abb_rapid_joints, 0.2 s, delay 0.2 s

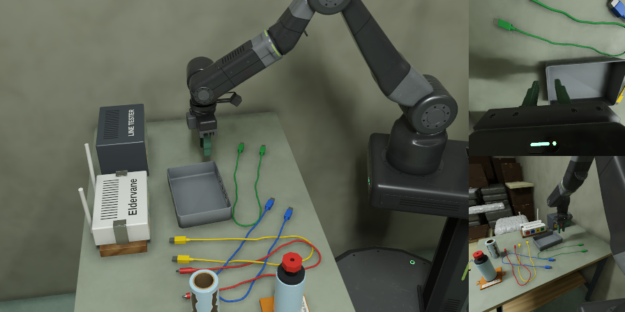R joints -16 49 74 0 57 -9, 626 91 97, 0 0 -100, -42 91 0, 32. Torso joints 480. Base. Camera 345 1195 939, 14 -78 -61, -98 -18 0
MoveAbsJ [-15.6,49.4,73.5,0.0,57.2,-9.3], vmax, fine, tool0;
g_MoveTo 31.7;
Set_torso [480.5];
Set_base [0.0,0.0,0.0];

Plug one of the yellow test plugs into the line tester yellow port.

MoveAbsJ [-20.1,48.0,75.9,0.1,54.2,-2.9], vmax, fine, tool0;
g_MoveTo 21.7;
Set_base [0.0,0.2,0.0];
